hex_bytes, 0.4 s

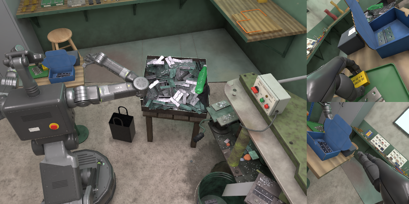R -431 1049 1271, -14 97 22, -50 -26 83, 29, tips 56 104 74, 27 143 97, 5 153 102, -17 142 102, -40 122 85. L -878 1174 1439, 7 100 4, -86 7 -50, 32, tips 14 -26 124, 24 -73 126, 7 -73 125, -10 -40 58, -21 -40 53. Base. Camera 2017, -2 74 67, 100 2 0

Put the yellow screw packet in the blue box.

800800800800800800B028008008008008008008008008008008008008008008007F98027DF800800800D1980E7FC8028008008007F780C8007F47F67FB800800800800800800
